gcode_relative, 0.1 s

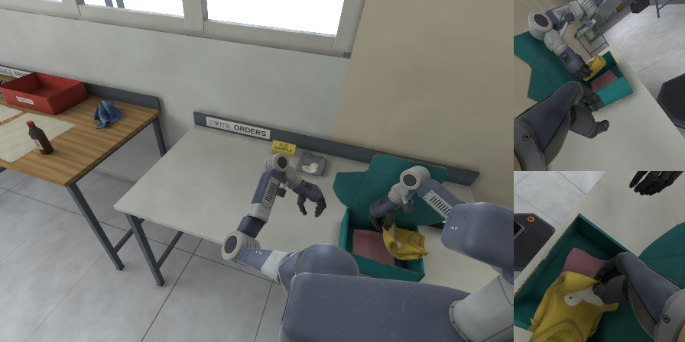R 510 1 139, -6 -43 -90, -1 90 -43, 1, tips 15 41 123, 21 56 125, 4 57 125, -13 53 122, -28 55 109. L 454 271 171, -3 -19 -98, -13 97 -18, 27, tips 15 -26 125, 21 -68 126, 4 -68 126, -12 -69 122, -28 -70 110. Base. Camera -215 272 923, 71 23 -66, 34 -94 4

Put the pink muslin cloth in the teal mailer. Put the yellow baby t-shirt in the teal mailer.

T1 G91 G1 X-0.3 Y6.5 Z-3.6 A-0.5 B0.0 C0.0 S0.0
T2 G91 G1 X0.0 Y0.0 Z0.0 A0.0 B0.0 C0.0 S27.7
